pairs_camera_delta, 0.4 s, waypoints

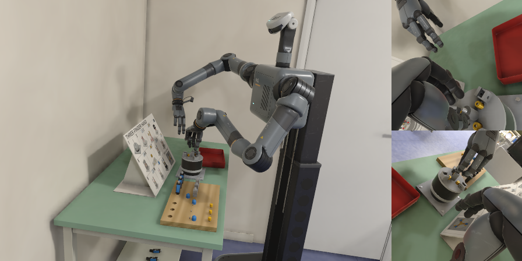R -88 -10 1784, -7 96 28, 14 29 -95, 96, tips 17 -13 122, 29 106 123, 6 107 125, -13 40 68. L -10 79 1581, -14 94 31, 43 34 -84, 24, tips 17 -27 124, 25 -67 125, 6 -67 125, -13 -40 67. Base. Camera 679, 8 -95 -29

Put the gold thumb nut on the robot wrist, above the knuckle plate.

R: position x=+0 y=-7 z=-2 grip=-15 thumb thumb_x=+0 thumb_y=+15 thumb_z=+2 index index_x=-1 index_y=-14 index_z=+2 middle middle_x=+0 middle_y=-9 middle_z=+0 ring ring_x=+0 ring_y=+0 ring_z=-1 | L: position x=+0 y=-7 z=-4 grip=+1 thumb thumb_x=+0 thumb_y=+0 thumb_z=+0 index index_x=+0 index_y=+0 index_z=+0 middle middle_x=+0 middle_y=+0 middle_z=+0 ring ring_x=+0 ring_y=+0 ring_z=-1 | base forward=+0 left=+0 turn_left=+0.0
